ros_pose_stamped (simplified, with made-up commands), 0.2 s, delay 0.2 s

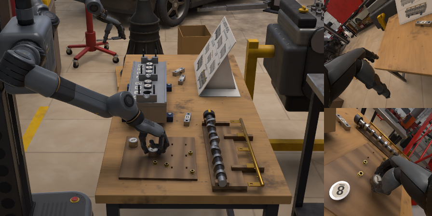R 512 -401 35, -1 1 -100, 100 -1 -1, 29, tips 16 23 124, 26 70 125, 6 69 124, -13 40 67. L 379 539 144, -1 0 -100, -83 -56 0, 96, tips 17 13 122, 29 -106 123, 6 -107 125, -18 -107 121. Base. Camera 416 -1727 865, 9 89 -45, 100 -9 0
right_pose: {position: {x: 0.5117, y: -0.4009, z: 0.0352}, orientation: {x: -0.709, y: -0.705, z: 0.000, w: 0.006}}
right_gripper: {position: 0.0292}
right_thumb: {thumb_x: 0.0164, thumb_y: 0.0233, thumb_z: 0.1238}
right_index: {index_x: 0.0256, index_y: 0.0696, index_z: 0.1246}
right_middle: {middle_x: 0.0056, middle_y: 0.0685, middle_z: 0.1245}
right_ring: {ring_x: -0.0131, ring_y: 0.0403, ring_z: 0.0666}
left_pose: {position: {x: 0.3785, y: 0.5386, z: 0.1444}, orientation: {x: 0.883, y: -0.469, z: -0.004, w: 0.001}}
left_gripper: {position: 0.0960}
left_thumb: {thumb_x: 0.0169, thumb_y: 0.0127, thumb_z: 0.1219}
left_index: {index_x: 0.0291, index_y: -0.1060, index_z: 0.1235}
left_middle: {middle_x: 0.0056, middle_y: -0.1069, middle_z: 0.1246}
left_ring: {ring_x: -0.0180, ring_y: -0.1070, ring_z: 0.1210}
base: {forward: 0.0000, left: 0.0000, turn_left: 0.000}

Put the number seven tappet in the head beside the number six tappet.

right_pose: {position: {x: 0.5111, y: -0.4008, z: 0.0334}, orientation: {x: -0.709, y: -0.705, z: 0.000, w: 0.006}}
right_gripper: {position: 0.0128}
right_thumb: {thumb_x: 0.0181, thumb_y: 0.0389, thumb_z: 0.1196}
right_index: {index_x: 0.0247, index_y: 0.0631, index_z: 0.1233}
right_middle: {middle_x: 0.0056, middle_y: 0.0627, middle_z: 0.1224}
right_ring: {ring_x: -0.0131, ring_y: 0.0403, ring_z: 0.0636}
left_pose: {position: {x: 0.3786, y: 0.5388, z: 0.1443}, orientation: {x: 0.883, y: -0.469, z: -0.004, w: 0.001}}
